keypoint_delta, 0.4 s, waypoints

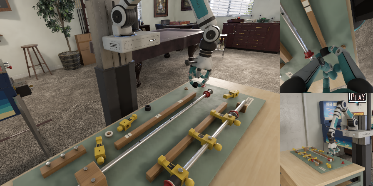R 290 355 759, -14 99 5, 53 3 85, 39, tips 0 28 100, 20 -5 151, 16 22 108, -16 22 108, -20 -7 151. Base. Camera 452, -3 47 88, 100 6 0

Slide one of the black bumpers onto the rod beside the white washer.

R564503532467473454468504436t500500501i491501497m500500500r500500500l508501497 B500500500
